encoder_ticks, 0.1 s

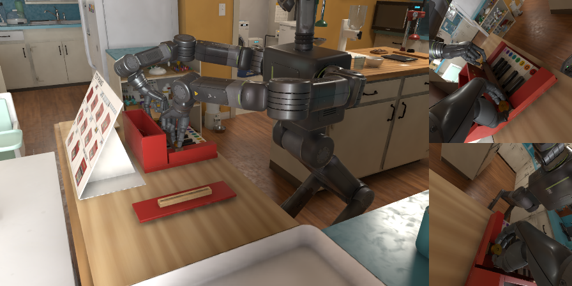R joints 104 39 -105 70 127 -105 -140, 482 -260 953, 10 12 -99, -98 21 -7, 21, tips 15 28 125, 24 65 126, 6 63 126, -10 40 66, -21 39 60. L joints 102 23 -98 90 109 -54 -37, 483 -24 954, 15 7 -99, 9 99 9, 21, tips 15 -29 125, 24 -65 125, 6 -65 126, -10 -40 66, -21 -39 59. Torso joints 262. Base. Camera 835 928 1416, -41 -81 -42, -89 45 1
3232,2496,848,2841,3496,854,456,21,15,28,125,24,65,126,6,63,126,-10,40,66,-21,39,60,3206,2309,934,3070,3285,1433,1632,21,15,-29,125,24,-65,125,6,-65,126,-10,-40,66,-21,-39,59,262,0,0,2048

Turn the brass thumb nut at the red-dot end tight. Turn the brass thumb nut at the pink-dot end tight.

3233,2544,840,2857,3568,940,632,2,18,56,113,21,52,121,5,52,120,-10,40,63,-21,39,57,3162,2275,989,2971,3387,1302,1326,3,17,-51,116,23,-56,122,6,-55,121,-10,-40,64,-21,-39,57,262,0,0,2048
